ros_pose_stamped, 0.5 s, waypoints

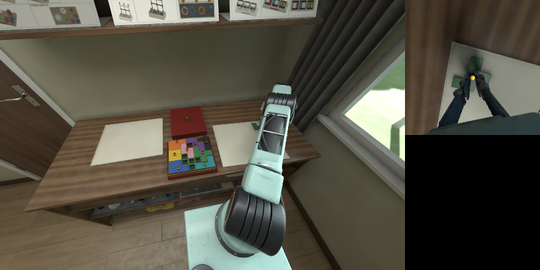R 582 -417 45, 1 0 -100, -88 -47 -1, 14. Base. Camera -4 121 734, 63 -12 -77, -18 -98 0
pose: {position: {x: 0.5815, y: -0.4174, z: 0.0450}, orientation: {x: -0.856, y: 0.517, z: -0.004, w: 0.004}}
gripper: {position: 0.0143}
base: {forward: 0.0000, left: 0.0000, turn_left: 0.000}

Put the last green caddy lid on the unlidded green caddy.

pose: {position: {x: 0.5817, y: -0.4175, z: 0.0621}, orientation: {x: -0.856, y: 0.517, z: -0.004, w: 0.004}}
gripper: {position: 0.0001}
base: {forward: -0.0001, left: 0.0000, turn_left: 0.000}
